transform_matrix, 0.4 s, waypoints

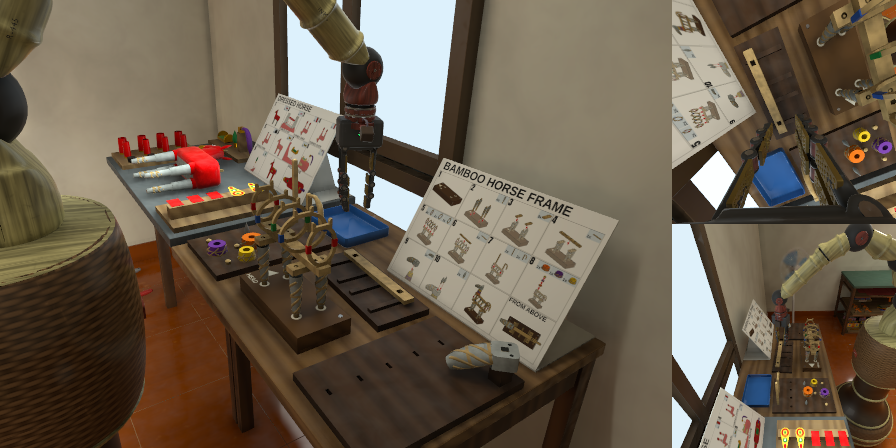R 674 13 921, -1 0 -100, -93 36 1, 37. Base. Camera 109 -818 1320, 48 77 -42, 86 -52 2
matrix: -0.361 -0.933 -0.011 0.674 -0.933 0.361 -0.004 0.013 0.008 0.009 -1.000 0.921; gripper: 0.037
base: 0.000 0.000 0.000

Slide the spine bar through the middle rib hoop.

matrix: -0.019 -1.000 -0.012 0.703 -1.000 0.019 -0.004 0.038 0.004 0.012 -1.000 0.808; gripper: 0.036
